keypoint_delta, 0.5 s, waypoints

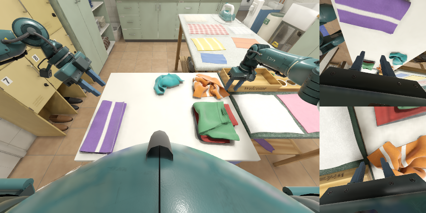R 407 457 496, -8 100 0, -100 -8 -1, 44. L -230 304 330, 48 88 -2, 4 0 100, 45. Base. Head 0 52. Camera 1335, 0 78 62, 100 0 0

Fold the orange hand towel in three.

R499545495499500501499499502 L500500500
